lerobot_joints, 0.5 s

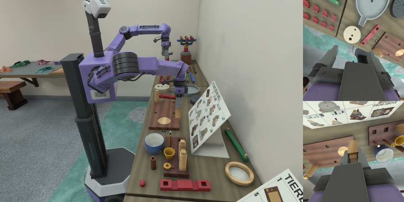R joints 138 51 38 107 -41 -86 79, 501 -281 971, 0 -1 -100, -26 -97 1, 29. L joints 143 41 41 81 -18 -109 57, 557 318 1117, -1 1 -100, 0 -100 -1, 94. Torso joints 725. Base. Camera 247 -1053 1434, 11 87 -47, 99 -15 -4
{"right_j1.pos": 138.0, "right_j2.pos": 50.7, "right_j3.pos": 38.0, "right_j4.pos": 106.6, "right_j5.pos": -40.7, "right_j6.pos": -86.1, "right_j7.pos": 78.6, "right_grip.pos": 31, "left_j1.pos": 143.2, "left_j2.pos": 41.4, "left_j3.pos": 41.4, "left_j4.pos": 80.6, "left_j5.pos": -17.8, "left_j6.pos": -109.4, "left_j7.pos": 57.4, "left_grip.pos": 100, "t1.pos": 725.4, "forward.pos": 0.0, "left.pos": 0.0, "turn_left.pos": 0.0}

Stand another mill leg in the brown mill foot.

{"right_j1.pos": 129.6, "right_j2.pos": 27.6, "right_j3.pos": 47.5, "right_j4.pos": 96.7, "right_j5.pos": -33.1, "right_j6.pos": -80.6, "right_j7.pos": 87.0, "right_grip.pos": 0, "left_j1.pos": 143.2, "left_j2.pos": 41.4, "left_j3.pos": 41.4, "left_j4.pos": 80.6, "left_j5.pos": -17.7, "left_j6.pos": -109.4, "left_j7.pos": 57.4, "left_grip.pos": 100, "t1.pos": 725.2, "forward.pos": 0.1, "left.pos": 0.0, "turn_left.pos": 0.0}
